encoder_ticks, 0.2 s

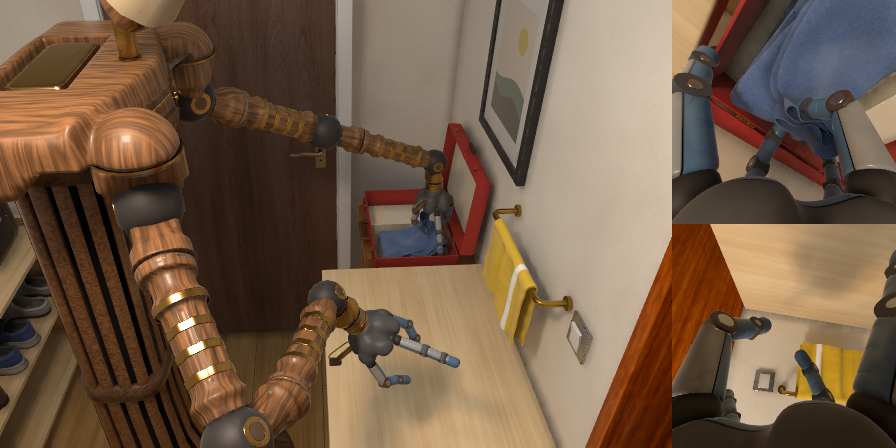R joints 70 67 -124 134 8 -75 27, 594 -227 289, 67 -1 -74, 43 81 39, 57, tips 0 -38 179, 146 0 157, 0 38 179, -146 0 158. L joints 37 61 -83 27 70 -63 -9, 816 541 103, 9 0 -100, -100 2 -9, 12, tips 0 29 176, 116 0 177, -4 -3 173, -116 0 177. Torso joints 549. Base. Camera 381 -1128 1341, 4 81 -58, 100 -5 -1
2844,2806,635,3568,2134,1197,2352,57,0,-38,179,146,0,157,0,38,179,-146,0,158,2474,2746,1108,2359,2849,1334,1944,12,0,29,176,116,0,177,-4,-3,173,-116,0,177,549,0,0,2048

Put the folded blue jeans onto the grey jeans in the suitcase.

2844,2806,636,3568,2134,1197,2352,57,0,-39,179,146,0,158,0,38,179,-146,0,158,2471,2746,1109,2355,2850,1335,1942,0,0,12,167,116,0,177,0,18,157,-116,0,176,549,0,0,2048
